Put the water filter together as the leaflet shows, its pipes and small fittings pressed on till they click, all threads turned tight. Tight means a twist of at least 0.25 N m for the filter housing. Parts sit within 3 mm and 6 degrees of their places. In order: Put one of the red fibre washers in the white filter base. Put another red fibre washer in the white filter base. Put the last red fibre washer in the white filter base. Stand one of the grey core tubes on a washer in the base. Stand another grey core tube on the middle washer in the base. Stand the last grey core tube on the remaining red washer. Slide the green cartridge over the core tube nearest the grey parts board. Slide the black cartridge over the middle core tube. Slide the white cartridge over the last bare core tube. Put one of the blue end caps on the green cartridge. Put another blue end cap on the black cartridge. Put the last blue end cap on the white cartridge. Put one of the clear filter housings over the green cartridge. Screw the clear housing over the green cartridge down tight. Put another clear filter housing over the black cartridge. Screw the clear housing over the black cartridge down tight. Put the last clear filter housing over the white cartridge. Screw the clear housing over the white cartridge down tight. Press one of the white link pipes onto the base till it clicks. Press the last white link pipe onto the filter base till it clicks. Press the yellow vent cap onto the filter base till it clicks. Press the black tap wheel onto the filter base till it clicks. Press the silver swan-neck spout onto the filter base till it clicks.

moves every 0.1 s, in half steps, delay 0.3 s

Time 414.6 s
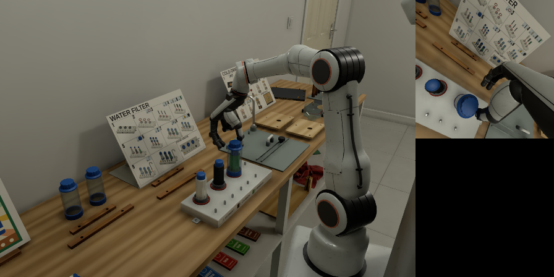C526 R521647544524595482424530557071t517518677i534610678m509610678r486557594l469555584e577550451

R468500462t500507500
R459500476t498508500
R454500493t497507500
R452498510t497507499
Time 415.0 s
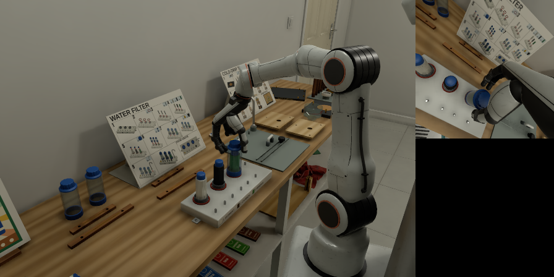C526 R521647533524595482424530558075t524514677i534610678m509610678r486557594l469555584e581548442

R457500526t497508499
R471500540t496508499
R488500550
R508500552t494503500
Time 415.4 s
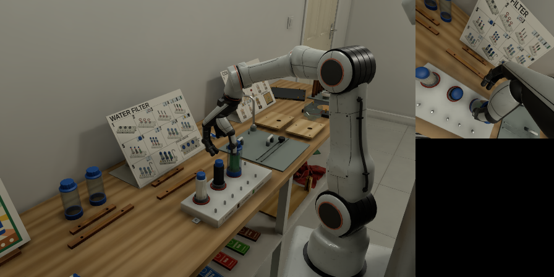C526 R511647530525595481424531558071t524518677i534610678m509610678r486557594l469555584e578549444

R526500550t491503500
R540500542t488500500
R550500525t491495500
R555500506t495492500
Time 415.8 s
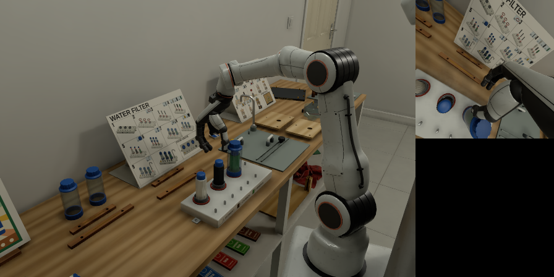C526 R507647539525595481425531558062t529527676i534610678m509610678r486557594l469555584e573551452

R553500487t498491500
R545498470t502491500
R534498459t504492501
R518498451t506493501
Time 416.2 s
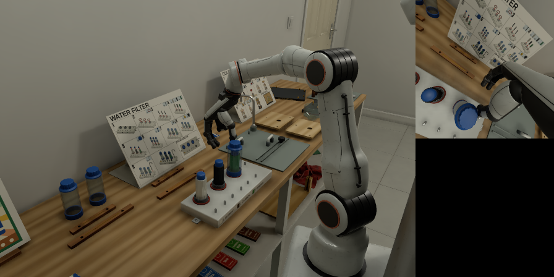C526 R517648545524595481424531557061t515528676i534610678m509610678r486557594l469555584e576551453

R498500448t507495501
R493496455502502503500t507499501
R501492472511500514500t507502501
R509488483518500524500t505504500
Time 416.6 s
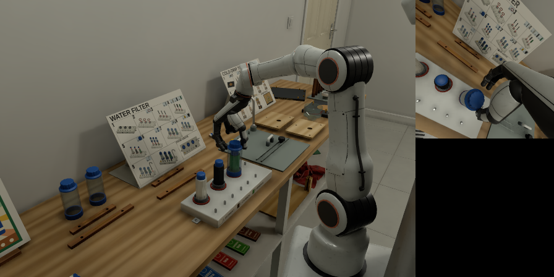C526 R523648538524595482424530557069t515520676i534610678m509610678r486557594l469555584e579549446

R516488488520500525500t500504500
R515488491518500524500
R512492493515502519500t498502500
R508496494509502511500
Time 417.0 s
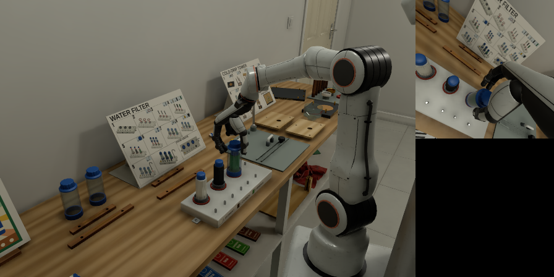C526 R522647532515598489421518559070t523519677i534610678m509610678r486557594l469555584e585547435

R503498498504500505500
hold
hold
hold
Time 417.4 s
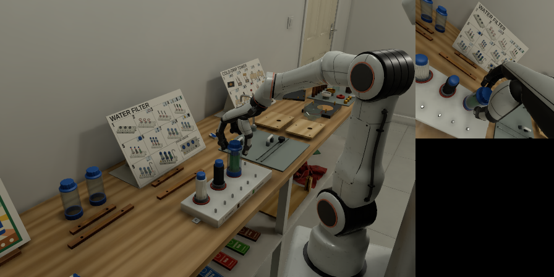C526 R524645531501600500420500561067t522522677i534610678m509610678r486557594l469555584e589547425

Rt500505500i500496500m500495500
hold
Rt500505500i500496500m500495500
Rt500504500i500496500m500495500
Rt500504499i500496500m500495500
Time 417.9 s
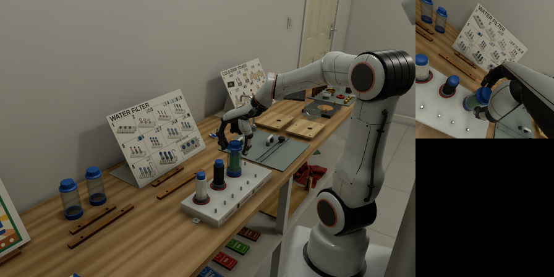C526 R524645531500600500420500560062t522525677i534608678m509608678r486557594l469555584e589547425

Rt500504499i500496500m500495500
Rt500499500i500496500m500501500
R502500499i500496500m500501500
Rt500503500i499499500m500497499
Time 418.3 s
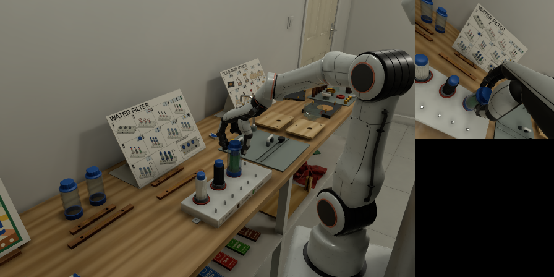C526 R524645531500600500420500560053t522529677i534603678m509603678r486557594l469555584e589547425

Rt501515498i499495499m500492498r500500497l501501497
Rt501525495i498489498m499487497r500500496l501501496
Rt502526494i499487497m499486496r500500496
R500500500500508500500t502527493i499486497m499485496r500500496l501501496
R500500500500522500500m500485496r500500496
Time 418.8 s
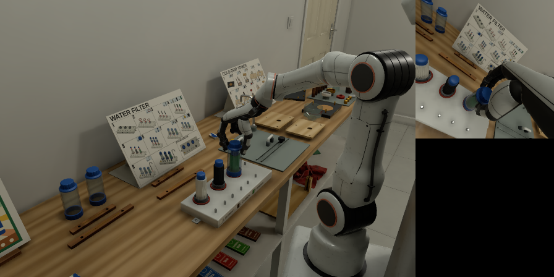C526 R524645531500600500420500560049t522531677i534601678m509602678r486557592l470556583e589547425

R502498499500530500500r500501496l501501497
R502498499500532500500r500501496l500501497
R500498500500534500500
R500498500500532500500t509527494m499484495r499501496l500501497
